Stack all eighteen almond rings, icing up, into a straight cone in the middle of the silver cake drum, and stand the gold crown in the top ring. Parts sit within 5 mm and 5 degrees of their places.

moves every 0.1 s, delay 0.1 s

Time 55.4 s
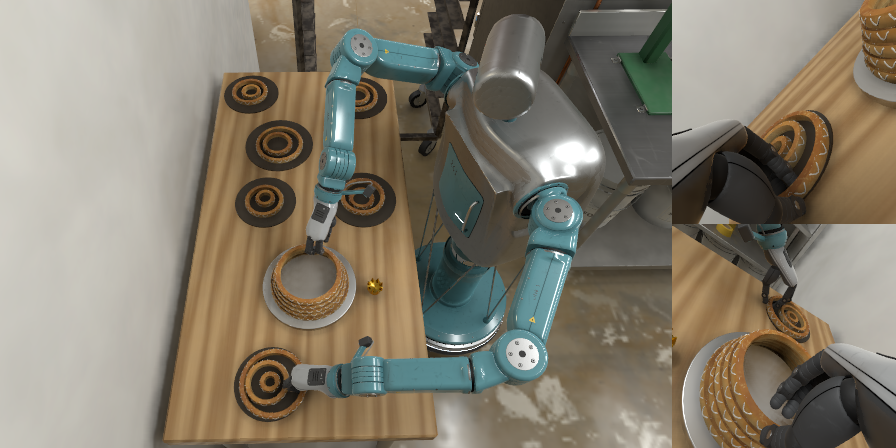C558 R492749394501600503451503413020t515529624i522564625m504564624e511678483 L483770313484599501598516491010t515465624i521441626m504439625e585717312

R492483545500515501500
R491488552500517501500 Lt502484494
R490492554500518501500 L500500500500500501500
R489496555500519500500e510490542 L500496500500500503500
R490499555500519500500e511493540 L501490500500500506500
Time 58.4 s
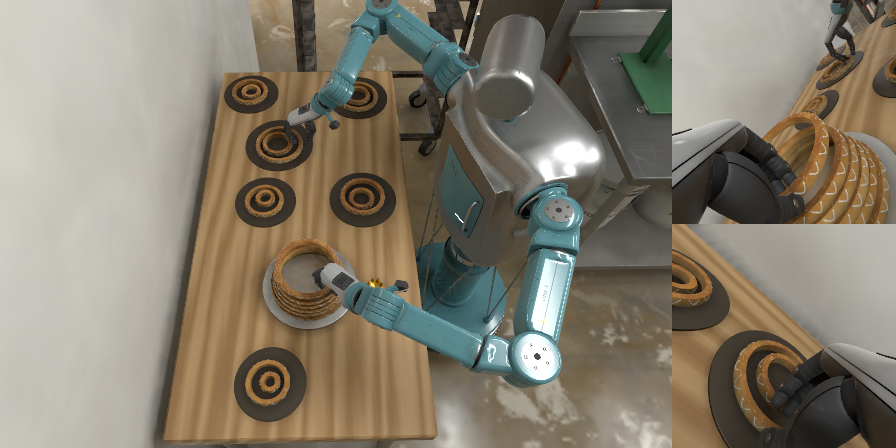C558 R474765494496600500401496510023t515528624i522565625m504565625e534699555 L497749364479596520570529434007t515463623i521442625m504441625e588714310

R500509500e498506498 L499504502494500494500
R499507500e498507498 L498503501493500493500
R499506500 L498503501492500492500
R499504500 L498502501492500491500
Rm500501500 L499502502492500491500
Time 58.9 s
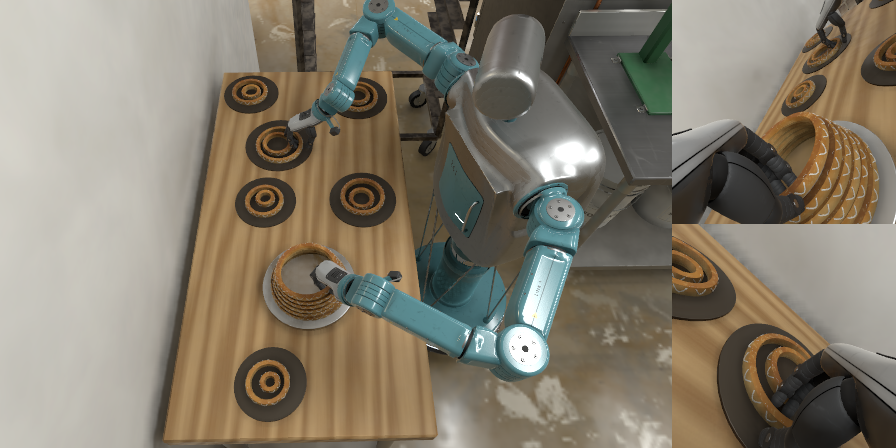C558 R474770493496600501401496510022t515528624i522565625m504565625e533701554 L497751364491599508573512432007t515463624i521442625m504441625e582711313

Rm500502500 L499502502493500492500
Rm500502501 L498502501495500495500
L499502500497500497500
Rm500503501
hold
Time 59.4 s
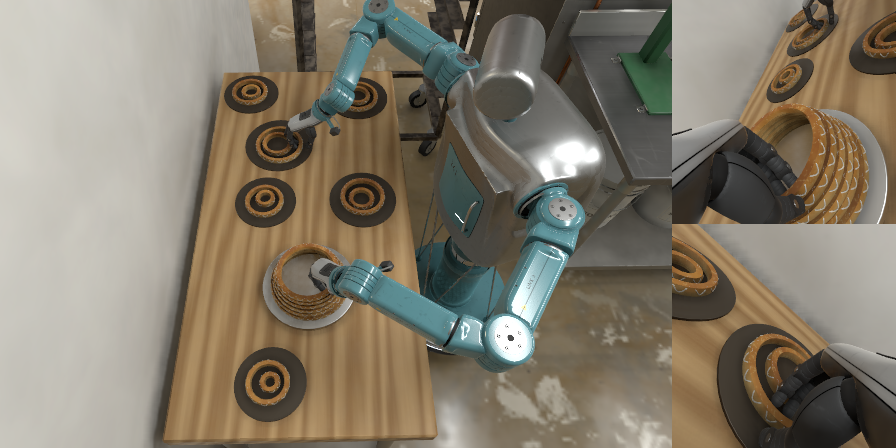C558 R474770493496600501401496510022t515528624i522565625m504565625e533701554 L497752364502600498573497432007t515464624i521443625m504442624e576708316

Rt501500500
hold
Rm500502501 Lt501483494m501503499
hold
L499500500
Rt500505500i500495500m500496500 Lt501492497i500505498m500502499
R501503500500501498500m500495500 Lt500501500i500501500m499500500
